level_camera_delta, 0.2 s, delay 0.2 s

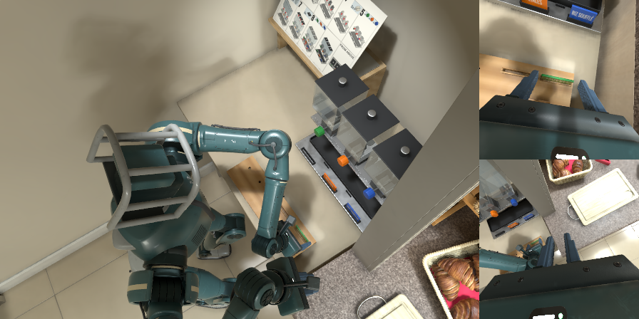R 62 949 122, 56 82 14, 26 -1 -97, 20. L 62 1317 332, 54 76 35, 54 1 -84, 78. Base. Camera 1392, -10 90 42, 99 11 0

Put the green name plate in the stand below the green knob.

R500500500 L509533507499500501500 B500500500
